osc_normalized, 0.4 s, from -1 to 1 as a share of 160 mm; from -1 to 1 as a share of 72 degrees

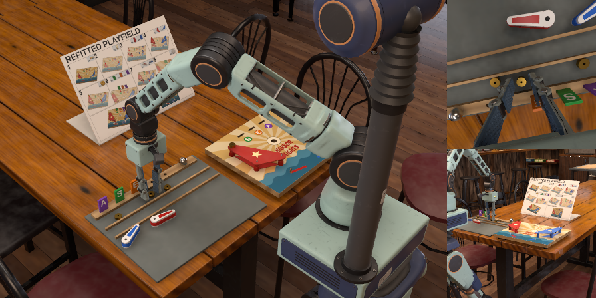R 576 143 36, 0 0 -100, 0 100 0, 33. Base. Camera -446 907 1154, 55 -57 -61, -72 -69 0

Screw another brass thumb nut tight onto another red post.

[0.000, 0.001, -0.008, 0.000, 0.000, 0.000, 0.78, 0.000, 0.000, 0.000]
